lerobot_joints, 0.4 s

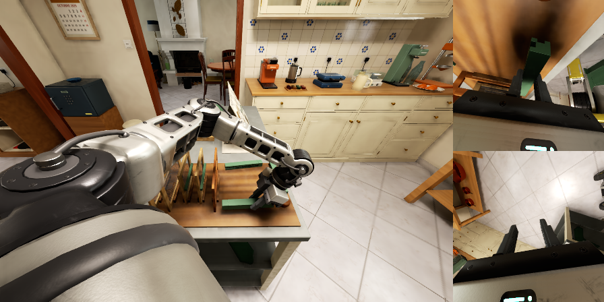R joints 138 71 -108 116 -84 97 -30, 407 -333 364, 36 -11 -93, -89 27 -38, 46. L joints 81 35 -105 93 -89 99 20, 371 218 56, -38 33 -87, -65 -76 -1, 23. Torso joints 468. Base. Head 47 38. Camera 99 63 514, 54 57 -62, 73 -68 0
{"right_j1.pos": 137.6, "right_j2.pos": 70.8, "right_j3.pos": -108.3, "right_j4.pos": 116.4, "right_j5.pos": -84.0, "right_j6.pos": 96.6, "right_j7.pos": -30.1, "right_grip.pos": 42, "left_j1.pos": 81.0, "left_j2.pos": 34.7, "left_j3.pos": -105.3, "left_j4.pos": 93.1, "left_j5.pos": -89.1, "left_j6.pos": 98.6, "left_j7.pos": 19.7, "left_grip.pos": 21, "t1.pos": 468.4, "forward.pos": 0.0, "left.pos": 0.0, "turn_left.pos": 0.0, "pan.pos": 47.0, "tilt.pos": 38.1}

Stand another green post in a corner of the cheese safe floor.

{"right_j1.pos": 137.6, "right_j2.pos": 70.8, "right_j3.pos": -108.3, "right_j4.pos": 116.4, "right_j5.pos": -84.1, "right_j6.pos": 96.6, "right_j7.pos": -30.0, "right_grip.pos": 42, "left_j1.pos": 94.1, "left_j2.pos": 42.7, "left_j3.pos": -104.0, "left_j4.pos": 100.9, "left_j5.pos": -82.2, "left_j6.pos": 103.0, "left_j7.pos": 23.9, "left_grip.pos": 0, "t1.pos": 468.9, "forward.pos": -0.2, "left.pos": 0.0, "turn_left.pos": 0.0, "pan.pos": 46.9, "tilt.pos": 38.1}
